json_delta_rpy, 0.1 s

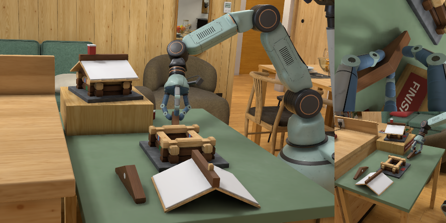R 524 167 50, 6 59 -80, 90 31 30, 32, tips 0 -19 146, 28 16 147, -18 11 146. Base. Camera 736 1568 426, -12 -96 -25, -99 11 6

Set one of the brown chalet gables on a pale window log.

{"arm": {"position": {"x": -1.0, "y": 7.2, "z": 16.0}, "rotation": {"roll": 0.0, "pitch": 0.1, "yaw": 0.5}, "grip": 0.12}}
